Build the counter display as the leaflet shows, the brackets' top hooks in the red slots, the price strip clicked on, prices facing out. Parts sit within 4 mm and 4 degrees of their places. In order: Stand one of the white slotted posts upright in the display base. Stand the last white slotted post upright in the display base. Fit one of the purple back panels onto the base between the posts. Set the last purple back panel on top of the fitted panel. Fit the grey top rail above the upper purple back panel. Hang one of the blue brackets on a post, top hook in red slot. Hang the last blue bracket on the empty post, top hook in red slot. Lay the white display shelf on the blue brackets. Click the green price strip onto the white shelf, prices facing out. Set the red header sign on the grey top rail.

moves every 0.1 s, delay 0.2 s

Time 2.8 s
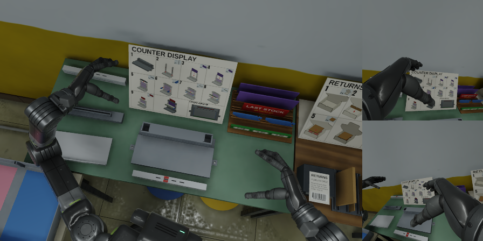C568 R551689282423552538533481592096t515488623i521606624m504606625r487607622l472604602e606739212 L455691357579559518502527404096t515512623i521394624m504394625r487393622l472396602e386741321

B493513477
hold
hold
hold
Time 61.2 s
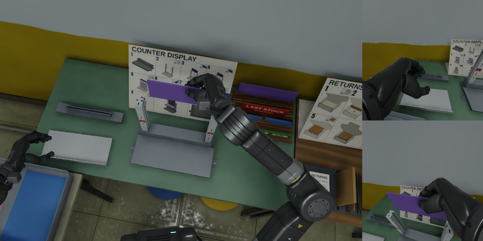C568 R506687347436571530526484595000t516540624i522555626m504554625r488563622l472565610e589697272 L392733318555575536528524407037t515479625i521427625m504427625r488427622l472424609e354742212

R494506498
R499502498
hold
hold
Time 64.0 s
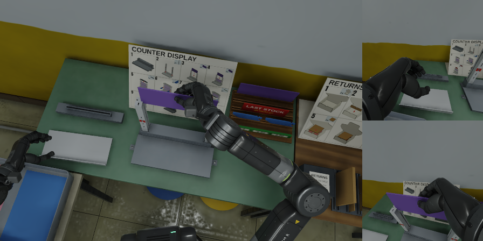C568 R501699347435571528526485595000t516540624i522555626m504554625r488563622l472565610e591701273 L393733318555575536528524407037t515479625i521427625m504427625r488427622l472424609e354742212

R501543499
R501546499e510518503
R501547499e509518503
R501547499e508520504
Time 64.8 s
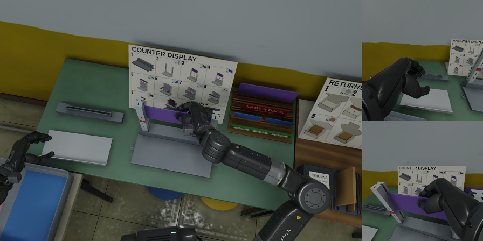C568 R501735347435571528526485595000t516540624i522554626m504554625r488563622l472565610e598717276 L393733318555575536528524407037t515479625i521427625m504427625r488427622l472424609e354742212

R502530499e501516504
R502525499e501513503
R501515499
R501511499
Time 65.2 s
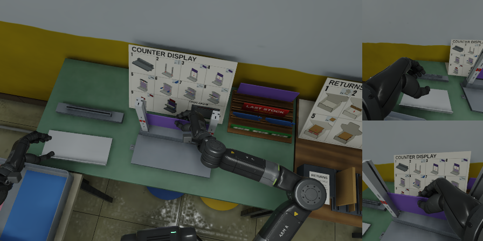C568 R502750347435571528526485595000t516540624i522554626m504554625r488563622l472565610e599724277 L393733318555575536528524407037t515479625i521427625m504427625r488427622l472424609e354742212

R501506499
hold
hold
Rt501509497i499500500m500500501
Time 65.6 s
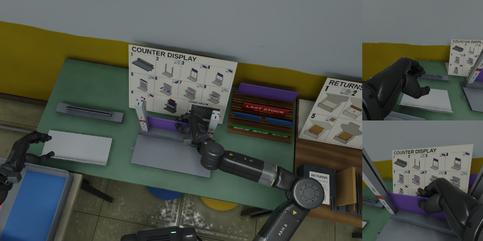C568 R502754347435570529526485595000t516540624i522554626m504554624r488563622l472565610e599725278 L393733318555575536528524407037t515479625i521427625m504427625r488427622l472424609e354742212

Rt500503499m500500501
Rt500499500i501500500m500500499r500501500l500501500
Rt500498500i501500499m500500498r500502500l500502500
Rt500498500i500501499m500501499r500503500l500503500
Rt500498500i500503500m500503500r500503500l500503500
Rt499494500i500507500m500506500r500505500l500505500
Rt499492501i500507500m500506501
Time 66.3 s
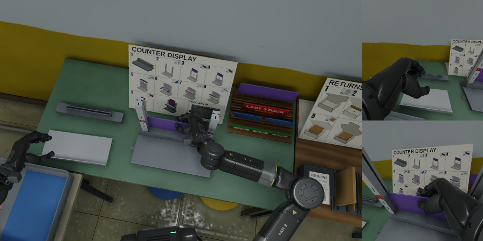C568 R502755347435571528526485596004t516538624i522557626m504556624r488566622l472568610e599725278 L393733318555575536528524407037t515479625i521427625m504427625r488427622l472424609e354742212

Rt499494501i499505500m500505501r500501500l500501500
Ri499502500r500498500l501497500
Rt500499500r500496500l501496500
Rr500496500l500496500
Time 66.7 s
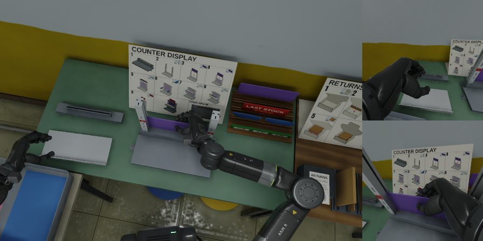C568 R502755347435571528526485595018t515530625i522564626m504563625r488569622l472571610e599725278 L393733318555575536528524407037t515479625i521427625m504427625r488427622l472424609e354742212

hold
hold
R501489499
R501479499
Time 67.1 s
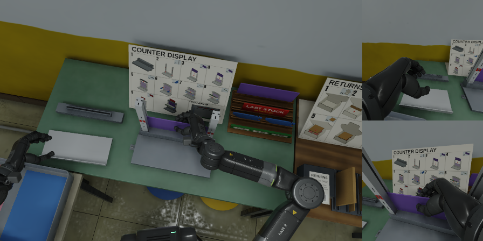C568 R502755347435571528526485595019t515530625i521564626m504564625r488565622l472567610e599725278 L393733318555575536528524407037t515479625i521427625m504427625r488427622l472424609e354742212

R501470498
R500468495e496482497
R498468483e498479494
R497470469500501499500
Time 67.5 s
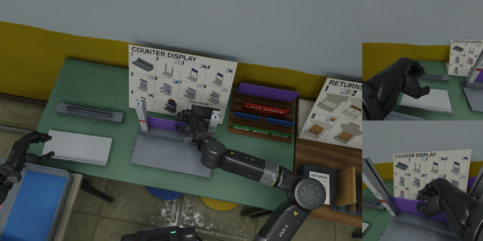C568 R502748347435570528526485595019t515530625i521564626m504564625r488565622l472567610e599722277 L393733318555575536528524407037t515479625i521427625m504427625r488427622l472424609e354742212

R498473457
R500474451501501499500
R505475449e510483482
R512475450e513484477
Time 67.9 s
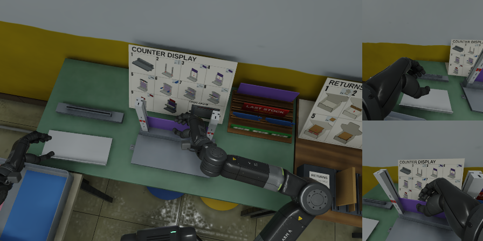C568 R500735333436571529527485595019t515530625i521564626m504564625r488565622l472567610e600713272 L392733318555575536528524407037t515479625i521427625m504427625r488427622l472424609e354742212

R524478456500500499500e521492471
R536481463500501499500e530502465
R547488478e534515461
R554494493e535526459
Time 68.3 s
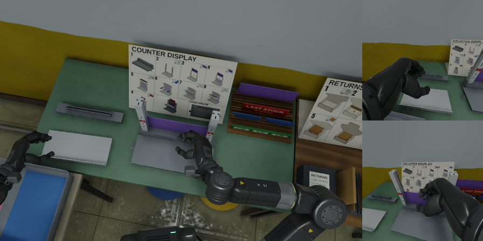C568 R507725314437571531528483595019t515530625i521564626m504564625r488565622l472567610e609709260 L392733318555575536528524407037t515479625i521427625m504427625r488427622l472424609e354742212

R557501507500500499500
R555504516501501499500
R552508522
R550510525
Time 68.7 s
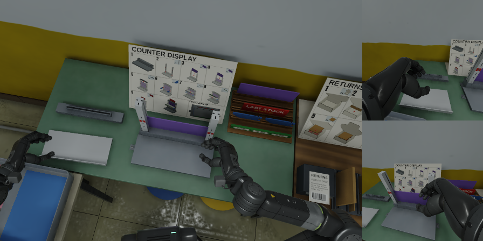C568 R525723312438572532528483594019t515530625i521564626m504564625r488565622l472567610e620718248 L393733318555575536528524407037t515479625i521427625m504427625r488427622l472424609e354742212

R547511528501501499500
R546511531
R544512533501501499500
R543513534e501506495
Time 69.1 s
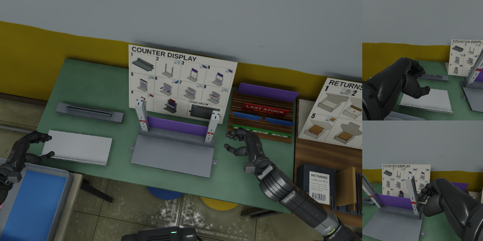C568 R546727322439572533529482594019t515530625i521564626m504564625r488565622l472567610e626729238 L393733318555575536528524407037t515479625i521427625m504427625r488427622l472424609e354742212

R541513535501502499500e500502500
R540513536
R538515538
R537514540501501499500
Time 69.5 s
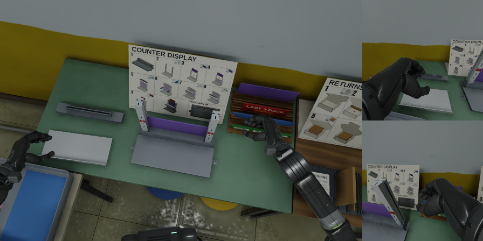C568 R566734339440572534530481593019t515530625i521564626m504564625r488565622l472567610e627732236 L393732318555575536528524407037t515479625i521427625m504427625r488427622l472424609e354742212

R535514541501502499500
R533514542501502499500
R531515543e489497528
R529515544501501499500
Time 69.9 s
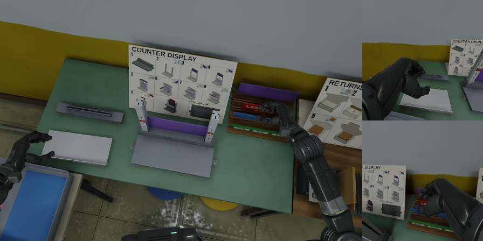C568 R579739353441573535531480593019t515530625i521564626m504564625r488565622l472567610e625733242 L393733318555575536528524407037t515479625i521427625m504427625r488427622l472424609e354742212

R527514546
R523514545501502499500
R518513542
R513510536
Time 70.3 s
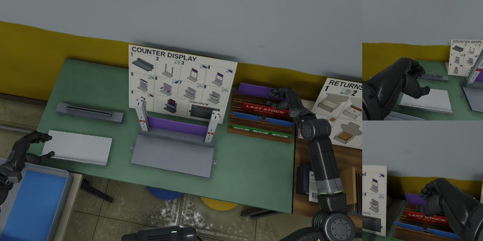C568 R593747374442573536532479593019t515530625i521564626m504564625r488565622l472567610e617733259 L393732318555575536528524407037t515479625i521427625m504427625r488427622l472424609e354742212

R508507528501501500500
R504505520
R502502510
R500499503
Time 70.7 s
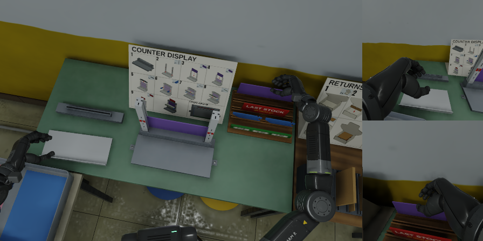C568 R599751387443573537533479592019t515530625i521564626m504564625r488565622l472567610e609735270 L393733318555575536528524407037t515479625i521427625m504427625r488427622l472424609e354742212

hold
hold
hold
hold
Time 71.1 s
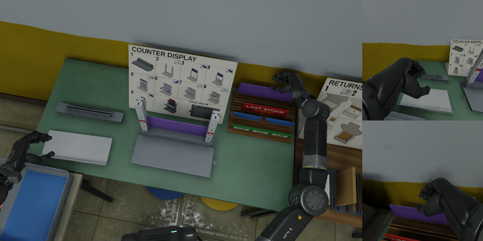C568 R599752390444573538533478592019t515530625i521564626m504564625r488565622l472567610e606736274 L393732318555575536528524407037t515479625i521427625m504427625r488427622l472424609e354742212

hold
R499499498
hold
hold
hold
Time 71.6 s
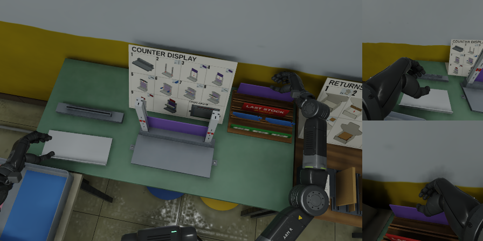C568 R599752390444573538533478592019t515530625i521564626m504564625r488565622l472567610e606736273 L393733318555575536528524407037t515479625i521427625m504427625r488427622l472424609e354742212

R500508499
R501518499501500499500
R501526499e503510497
R501525499
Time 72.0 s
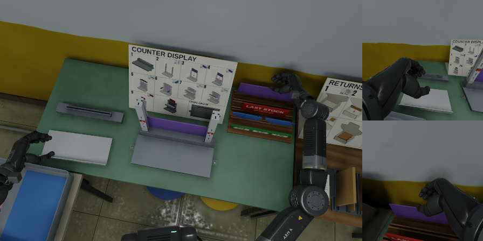C568 R599755390444573538533478592019t515530625i521564626m504564625r488565622l472567610e606736273 L393732318555575536528524407037t515479625i521427625m504427625r488427622l472424609e354742212

R500522498
R500518498
R500510499
hold
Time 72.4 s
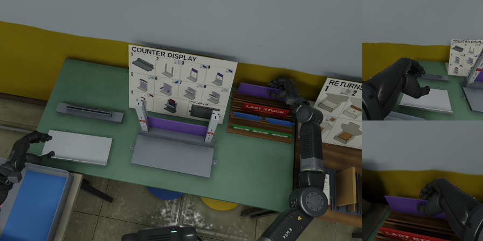C568 R599766390444574539533477592019t515530625i521564626m504564625r488565622l472567610e608741272 L393733318555575536528524407037t515479625i521427625m504427625r488427622l472424609e354742212

hold
hold
Rt500508500i500493500m500493500
Rt501514499i500491500m500491500
Ri500492500
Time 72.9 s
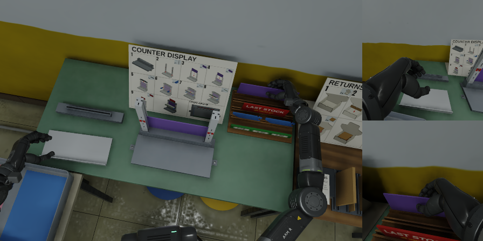C568 R599767390444573539533477592019t515530625i521564626m504563625r488565622l472567610e608742272 L393732318555575536528524407037t515479625i521427625m504427625r488427622l472424609e354742212

hold
Rt500506498i500497499m500496499
Rt500508497i499495498m500495499
Rt500511495m500493498
Rt501513493m500492497
Rt501515492m501492495
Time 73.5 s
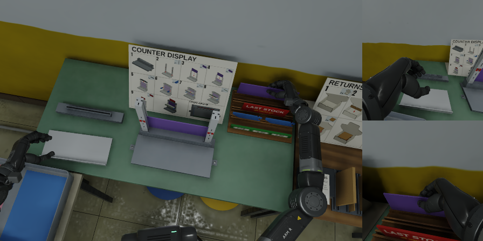C568 R599767390444574538533477592000t515540624i521556626m504555626r488565622l472567610e608742272 L393733318555575536528524407037t515479625i521427625m504427625r488427622l472424609e354742212

Rt502517492
hold
hold
hold
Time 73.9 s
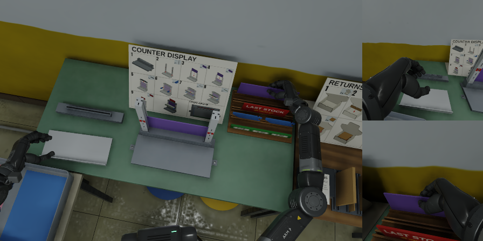C568 R599767390444574538533477592000t515542622i521556626m504555625r488565622l472567610e608742272 L393733318555575536528524407037t515479625i521427625m504427625r488427622l472424609e354742212

R500492498
R500485498
R500480499
R500479499
R500475499
